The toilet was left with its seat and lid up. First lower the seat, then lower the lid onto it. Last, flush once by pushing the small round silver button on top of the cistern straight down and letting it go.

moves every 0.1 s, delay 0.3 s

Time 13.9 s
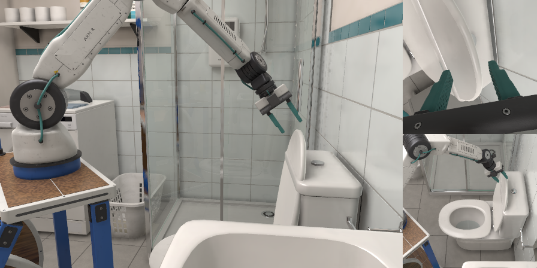C512 R573546500556581481580441488054

R511517496
R511517495500500500487
R511515496
R507512498
R498506500
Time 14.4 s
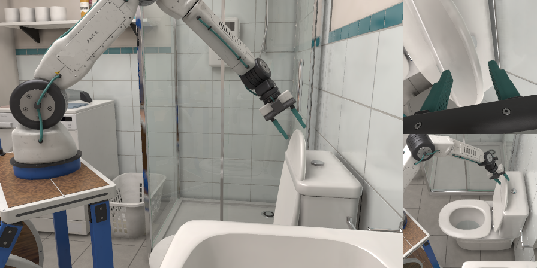C512 R577552499556580481580441488054

R489500501
R476497504
R465497506
R456499507
R451501507500500500500
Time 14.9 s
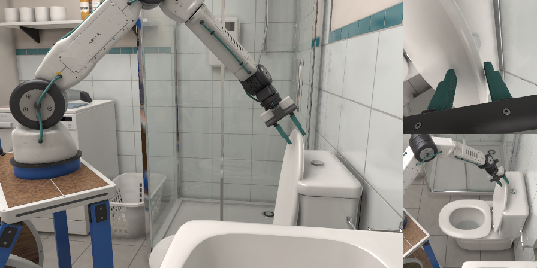C512 R576555498556580481580441488041

R448504508
R448507508500500499500
R450509508
R450512508
R450515508499500499500
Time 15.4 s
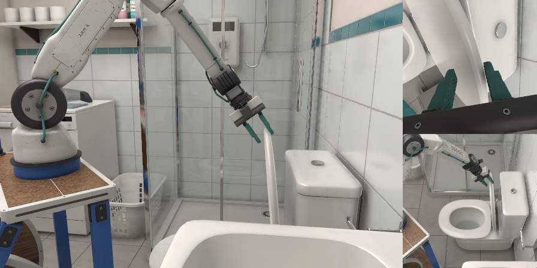C512 R550556502557580481579440488041

R451518507
R453521507500500499500
R454524507
R455527507500500500500
R456530507500500499500
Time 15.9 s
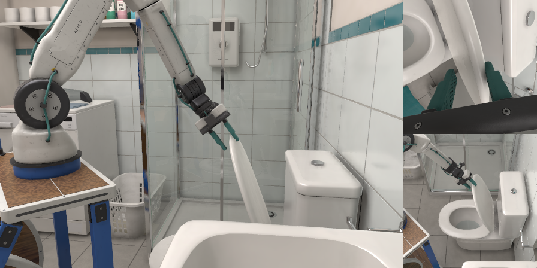C512 R522563506559578481578438489041

R458531507
R459533506500500499500
R461535506501499499500
R463537506501499499506
R465539505501499499500
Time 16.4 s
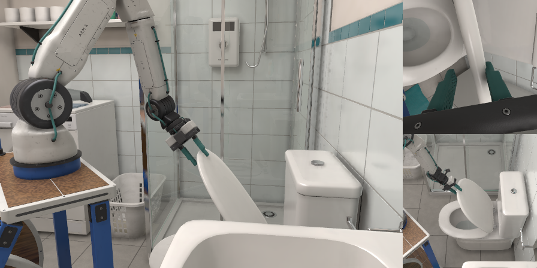C512 R498578510562576481576436489041

R467540505502499499512
R470542505502498499500
R473544505502498499518
R475546504502499499500
R477546503502498499504
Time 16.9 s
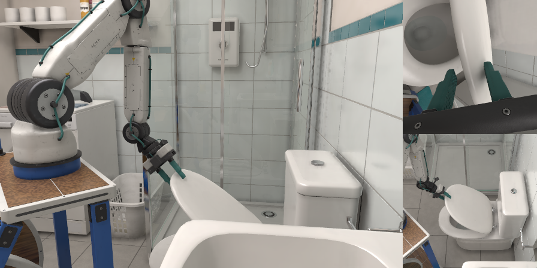C512 R478600513564575484574434489051

R480548503502498499500
R482549503
R484549503501499499500
R487548502
R490545501501499500500
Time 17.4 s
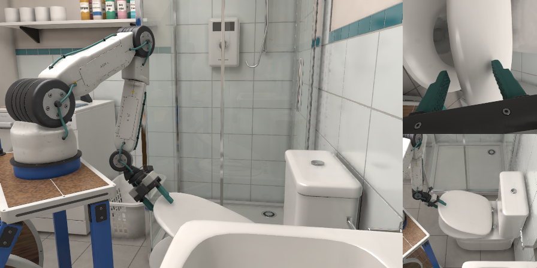C512 R465626515566574488573432489063

R493539501
R495532501
R497524501
R497519501
R497514500
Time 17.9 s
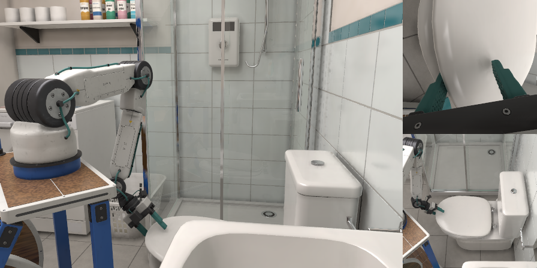C512 R459651516567573490572432489063

R497510500
R497507500
R498504500
R498502500
R498502501
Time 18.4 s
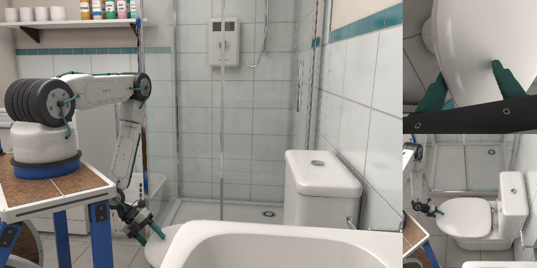C512 R457660516567573490572432489064

R498502501
R498502500
R498503500
R499503500
R499502500
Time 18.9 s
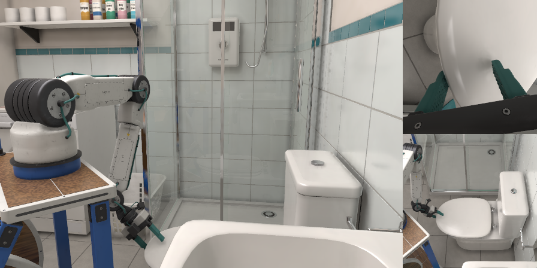C512 R456662516567573490572432489064

hold
hold
hold
R494494501
R489486502
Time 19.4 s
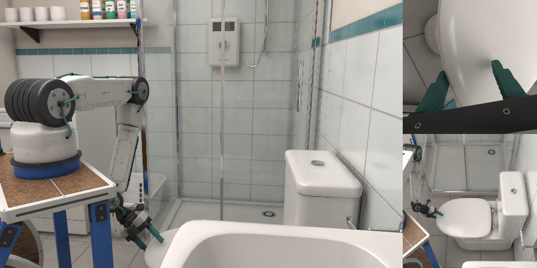C512 R456663516567573490572432489063

R493478502
R501471500
R513464498
R523459496
R529459494
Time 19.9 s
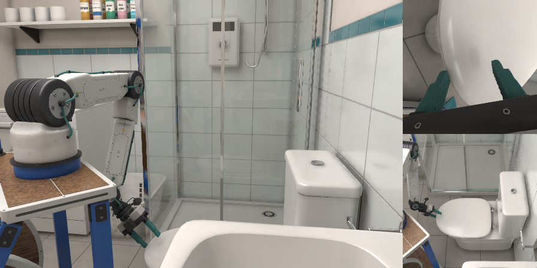C512 R453656517567573490573432489063

R532460494499500500500
R534461494499501500500
R535462494499501500500
R537463494499501501500
R537464494
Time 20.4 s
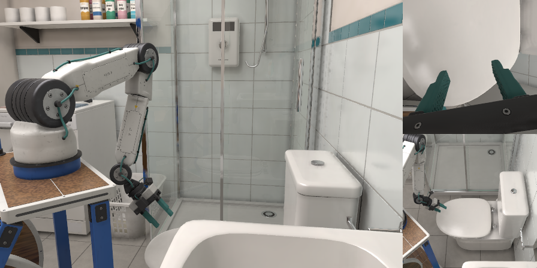C512 R467634515567574489573432489063

R538465494499501500500
R538465493499501500500
R539466493499501501500
R539467493498502501460
R540468493498502501460
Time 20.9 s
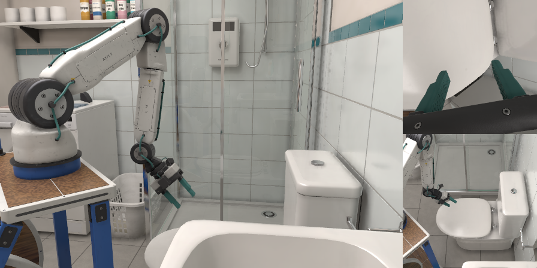C512 R488613511565574487574433489063

R540468494499501501460
R541468493499501500500
R542469493499501500500
R542470493499501501460
R542471493499501501500
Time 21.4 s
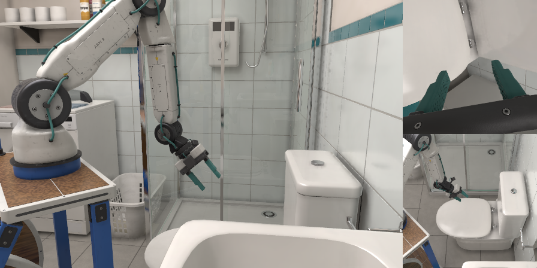C512 R510595508564575484575435489055

R543472493499501501500
R544473493
R544474493
R545475492499501501500
R546476492
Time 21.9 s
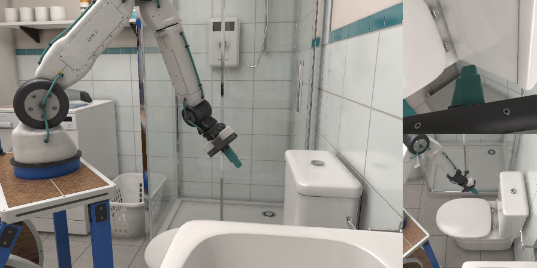C512 R534579504562576481576436489000

R546479493
R547481492
R549483492500500500500
R550487492
R550492492500499500500
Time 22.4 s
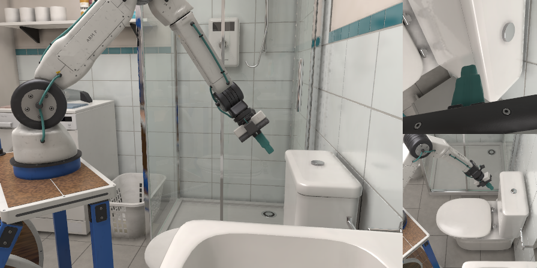C512 R560566500561577480577437488000

R548499492
R545506493500500500500
R535510494
R523511496
R511507499
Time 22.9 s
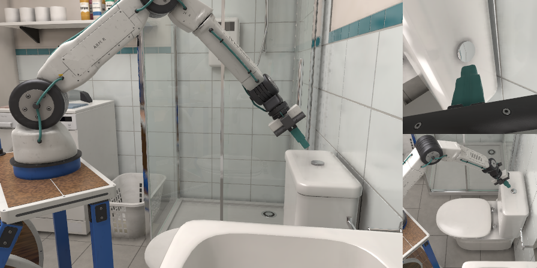C512 R587562496560577480577437488000

R503502500
hold
hold
R500506500
R500511500
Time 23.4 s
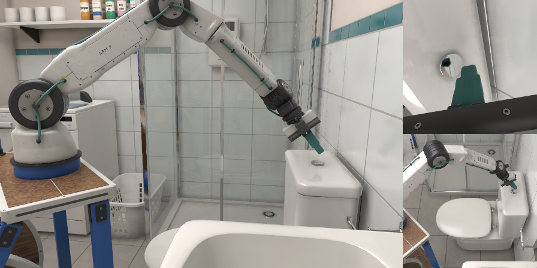C512 R596565494560577480577437488000

R500513500
R499512500
R499511500
R500509500
R500508500
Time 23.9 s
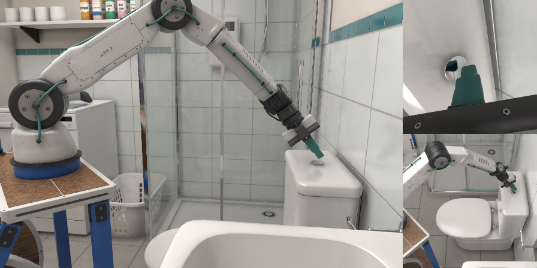C512 R596570494560577480577437488000

R500507500
R500506500
R500505500
hold
R500503500
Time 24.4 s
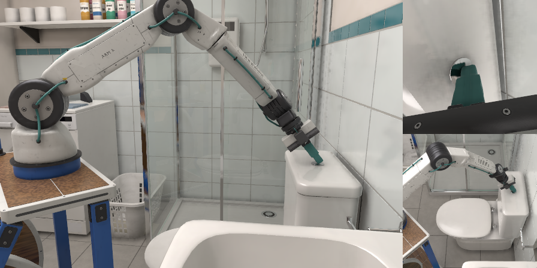C512 R596574494560577480577437488000

R500496500
R500487500
R499476499
R496465499500500500540
R488459498500500500540
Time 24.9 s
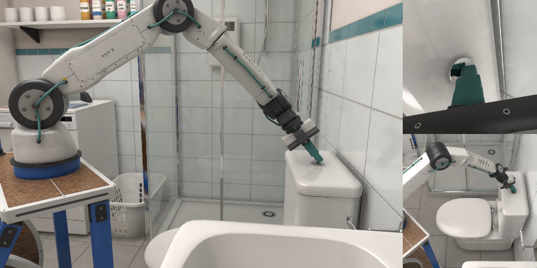C512 R596572494560577480577437488000

R479460497500500500540
R471464495500500500540
R466470494500500500540
R464476493500500500540
R464481494500500501540
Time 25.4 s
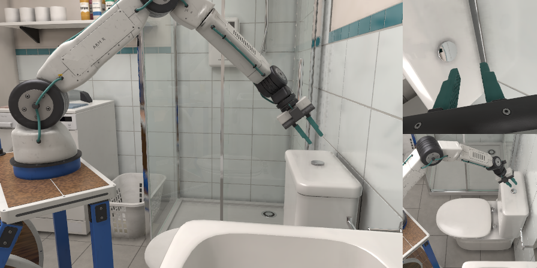C512 R589553493561577480577437488040

R469487495500500501530
R478491496
R489496498
R496499500
hold
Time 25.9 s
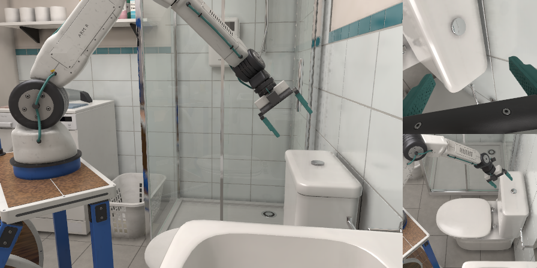C512 R571542490561577481577437488110

hold
hold
hold
hold
hold
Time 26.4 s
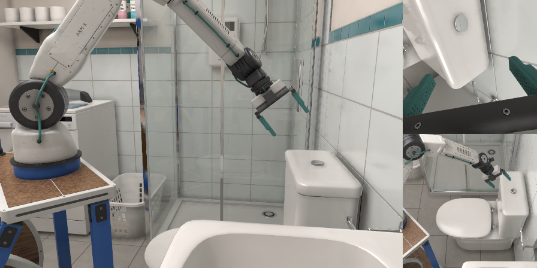C512 R569541489560577481577437488110

hold
hold
hold
hold
hold
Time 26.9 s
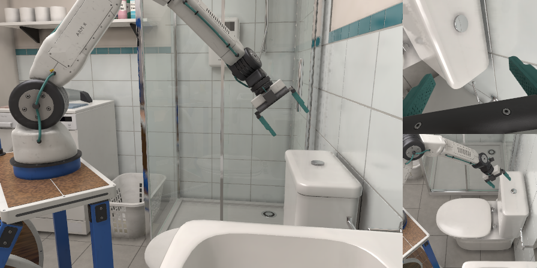C512 R569541489560577481577437488110

hold
hold
hold
hold
hold
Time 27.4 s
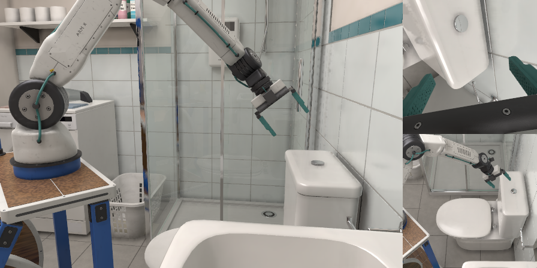C512 R569541489560577481577437488110

done
